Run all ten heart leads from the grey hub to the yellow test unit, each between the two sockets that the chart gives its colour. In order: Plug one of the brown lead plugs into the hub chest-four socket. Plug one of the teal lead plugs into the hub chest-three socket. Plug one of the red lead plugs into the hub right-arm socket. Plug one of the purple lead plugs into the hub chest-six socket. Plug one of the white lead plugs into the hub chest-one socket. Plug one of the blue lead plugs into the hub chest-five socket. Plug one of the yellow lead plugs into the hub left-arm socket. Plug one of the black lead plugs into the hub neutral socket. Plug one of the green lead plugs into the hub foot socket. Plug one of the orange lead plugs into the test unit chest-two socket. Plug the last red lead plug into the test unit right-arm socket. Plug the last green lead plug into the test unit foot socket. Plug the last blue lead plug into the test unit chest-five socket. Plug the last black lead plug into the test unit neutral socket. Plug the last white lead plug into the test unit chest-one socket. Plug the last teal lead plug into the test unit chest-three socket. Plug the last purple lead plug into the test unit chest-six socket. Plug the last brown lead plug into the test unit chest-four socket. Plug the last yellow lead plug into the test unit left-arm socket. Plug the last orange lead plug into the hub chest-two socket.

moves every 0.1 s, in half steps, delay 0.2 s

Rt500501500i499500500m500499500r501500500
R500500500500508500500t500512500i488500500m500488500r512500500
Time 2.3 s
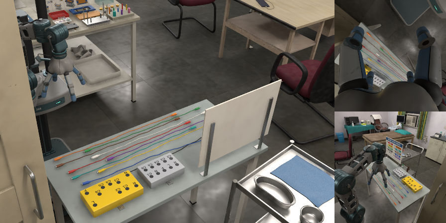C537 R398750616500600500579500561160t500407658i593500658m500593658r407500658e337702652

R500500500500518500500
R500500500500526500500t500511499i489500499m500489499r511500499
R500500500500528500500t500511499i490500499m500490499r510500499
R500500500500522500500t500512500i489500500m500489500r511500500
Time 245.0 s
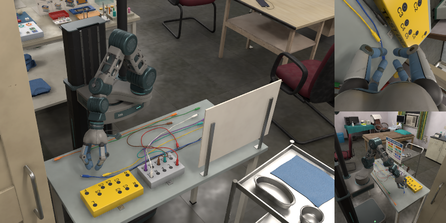C537 R437807555494586449423463448029t500476658i524500657m500524658r476500657e462700633

R503494503502556510500
R505496502500556511500
R505496502496556512500
R505498502493556516500
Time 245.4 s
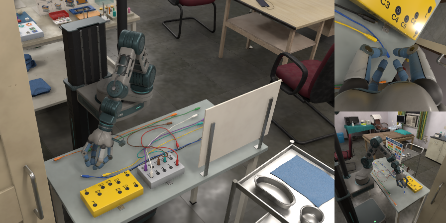C537 R437806557471586459410461481029t500476658i524500657m500524658r476500657e472699632

R506498504489556517500
R507498506488554518500
R505500507484552519500
R504502505482550520500e546550463
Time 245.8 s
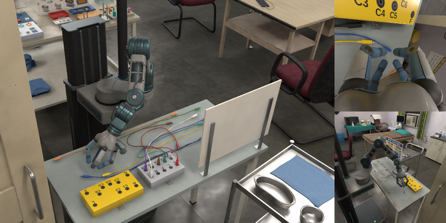C537 R437805557448580470414452519029t500476658i524500657m500524658r476500657e480703627

R504504505480546521500
R505506507483536517500
R502506506486524514500
R501504502493512509500
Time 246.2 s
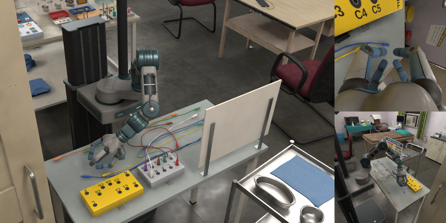C537 R437805559430569482434447553029t500476658i524500657m500524658r476500657e489712619

R501502502498506505500
hold
R498500501500500500500
hold
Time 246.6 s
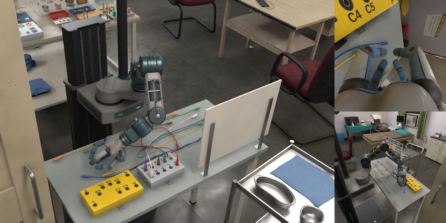C537 R438805560425564485442446561029t500476658i524500657m500524658r476500657e493717616

hold
hold
R489506494i501500500m500501500r499500500
R478512487
R467518481502500499500
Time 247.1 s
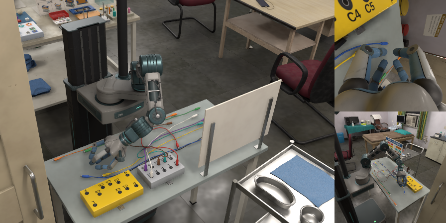C537 R437806560425564485442446561029t500476658i524500657m500524658r476500657e493717616

R462524480
R462530480
R468536483
R479532489
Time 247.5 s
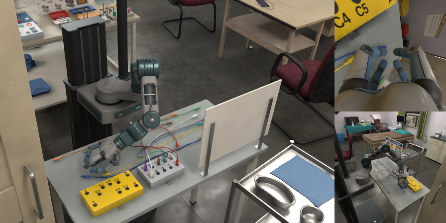C537 R431809556425565486441446560030t500476658i525500657m500525658r475500658e489719611

R489526494
R497518497498498501500
R500512500t500505500i495500500m500495500r505500500
R501508502
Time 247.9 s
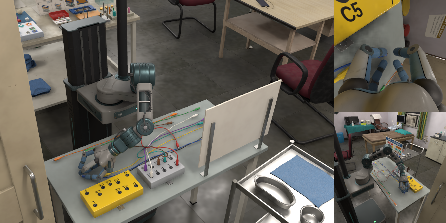C537 R426816554425565486442446560030t500476658i525500657m500525658r475500658e486723606

R500504500t500505500m500495500r505500500
R500504500t500505500i495500500m500495500r505500500
R500504500t500501499i498500499m500498499r502500499
R500506500t500502498i496500498m500496498r504500498
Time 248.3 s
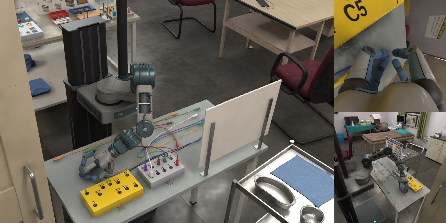C537 R426818554425564485441446560021t500480658i520500657m500520658r479500658e486725605

hold
R500504500t500503499i497500499m500496499r505500498
R500504500
hold
